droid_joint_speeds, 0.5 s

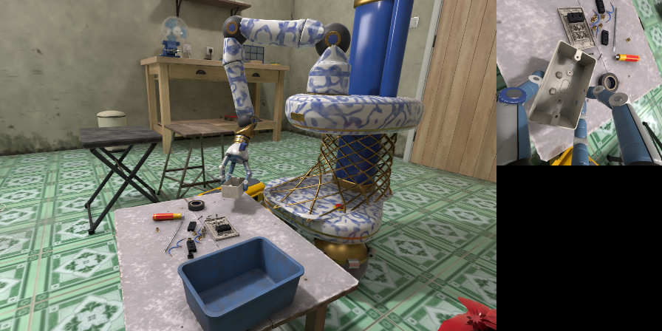R joints 48 77 2 119 118 41 -118, 382 -121 79, 51 34 -79, 59 -81 3, 48, tips 0 -65 150, 13 9 147, -11 10 148. Torso joints 249. Camera 816 664 417, -53 -80 -29, -84 54 3

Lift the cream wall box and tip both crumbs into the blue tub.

[-0.42, -0.23, 0.23, 0.25, 0.51, -0.05, -0.14, 0.77, 0.000, 0.020, 0.000, -0.001, -0.014, -0.004, -0.001, 0.006, 0.000, 0.001]
